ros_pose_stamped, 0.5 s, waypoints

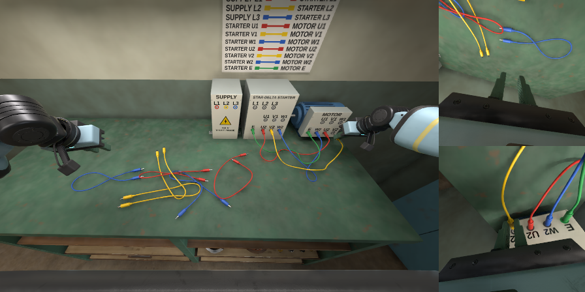R 675 -547 896, 50 1 -87, 3 100 2, 10. L 499 378 1008, 49 9 -87, -21 98 -1, 25. Base. Head 0 46. Camera 179 0 1348, 70 0 -72, 0 -100 0
right_pose: {position: {x: 0.6747, y: -0.5475, z: 0.8958}, orientation: {x: 0.015, y: 0.966, z: 0.007, w: 0.257}}
right_gripper: {position: 0.0104}
left_pose: {position: {x: 0.4988, y: 0.3777, z: 1.0077}, orientation: {x: -0.101, y: 0.961, z: 0.022, w: 0.257}}
left_gripper: {position: 0.0254}
base: {forward: 0.0000, left: 0.0000, turn_left: 0.000}
head: {pan: 0.000, tilt: 0.801}

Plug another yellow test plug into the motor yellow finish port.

right_pose: {position: {x: 0.6944, y: -0.5488, z: 0.8958}, orientation: {x: 0.015, y: 0.966, z: 0.006, w: 0.258}}
right_gripper: {position: 0.0000}
left_pose: {position: {x: 0.4987, y: 0.3774, z: 1.0081}, orientation: {x: -0.101, y: 0.961, z: 0.022, w: 0.258}}
